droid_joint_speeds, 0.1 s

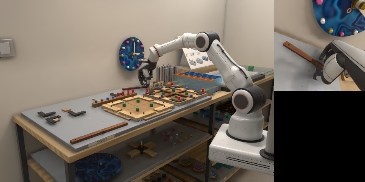R joints 25 40 68 -23 42 7, 778 -346 869, 0 -1 -100, 80 -59 0, 14, tips 24 42 155, 25 92 157, 9 62 105, -14 57 94, -30 55 85. Torso joints 380. Base. Camera -35 1219 1312, 47 -84 -26, -87 -49 -1

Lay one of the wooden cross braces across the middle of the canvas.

[0.01, 0.00, 0.06, 0.02, -0.07, 0.08, 0.95, 0.000, 0.010, 0.000, 0.000, -0.012, 0.000, 0.000, 0.000, 0.000, 0.000, 0.000, 0.000, 0.000, 0.000, 0.000, 0.000, 0.000, 0.000, 0.00]
